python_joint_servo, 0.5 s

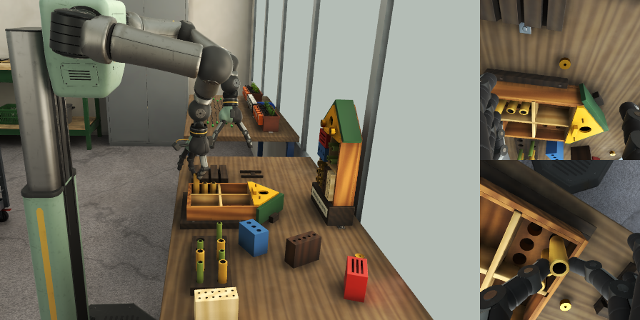R joints 81 6 -112 102 -65 -11 61, 372 44 120, -4 7 -100, -56 83 8, 16, tips 0 -19 145, 23 78 145, 0 15 146, -23 78 145. L joints 88 51 -110 104 -55 4 -34, 504 199 181, 2 -31 -95, 100 6 0, 126, tips 0 75 145, 23 -74 147, 0 -74 147, -23 -74 147. Torso joints 903. Base. Camera 380 -1327 659, 10 94 -33, 100 -9 4
right.servo_j([1.416, 0.098, -1.951, 1.776, -1.135, -0.197, 1.057])
right.gripper.move(0.016)
right.move_thumb(0.000, -0.019, 0.145)
right.move_index(0.023, 0.078, 0.145)
right.move_middle(0.000, 0.015, 0.146)
right.move_ring(-0.023, 0.078, 0.145)
left.servo_j([1.540, 0.883, -1.915, 1.812, -0.961, 0.070, -0.602])
left.gripper.move(0.126)
left.move_thumb(0.000, 0.075, 0.145)
left.move_index(0.023, -0.074, 0.147)
left.move_middle(0.000, -0.074, 0.147)
left.move_ring(-0.023, -0.074, 0.147)
torso.move(0.903)
base.move(0.000, 0.000, 0.000)

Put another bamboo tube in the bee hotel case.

right.servo_j([1.400, 0.082, -1.964, 1.756, -1.131, -0.214, 1.055])
right.gripper.move(0.001)
right.move_thumb(0.000, -0.009, 0.140)
right.move_index(0.023, 0.077, 0.146)
right.move_middle(0.000, 0.000, 0.140)
left.move_thumb(0.000, 0.076, 0.145)
left.move_index(0.023, -0.073, 0.147)
